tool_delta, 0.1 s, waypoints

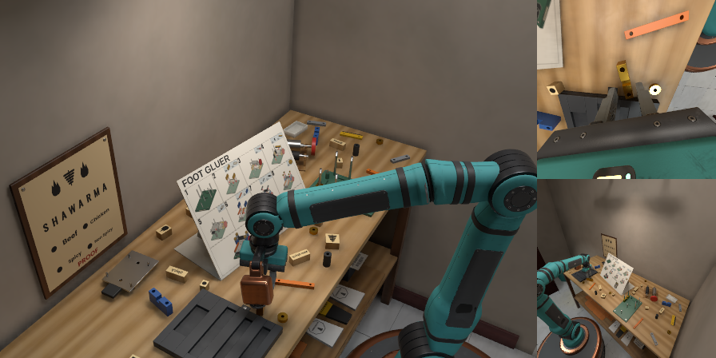R 7 1035 989, 0 100 0, 98 0 -19, 33. Base. Camera 1110, 1 58 81, 100 -2 0

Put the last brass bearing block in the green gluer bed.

R499499504500500500500 B500500500
